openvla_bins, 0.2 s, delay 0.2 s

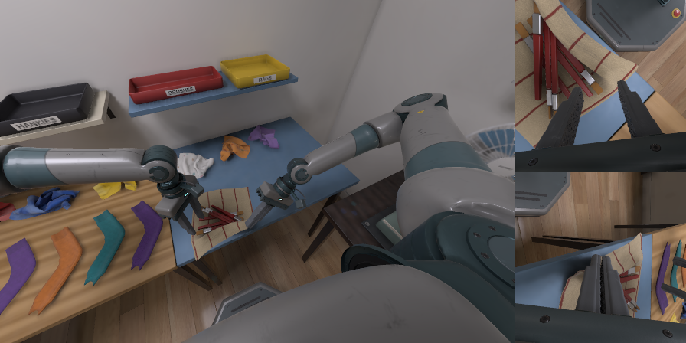R -26 187 620, -62 73 28, -71 -37 -59, 2. L -205 174 577, 9 74 67, -25 66 -71, 50. Base. Head -23 49. Camera 649, 0 -65 -76

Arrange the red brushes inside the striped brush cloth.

128 128 128 128 128 128 0 142 115 143 136 138 145 111 128 128 128 128 128
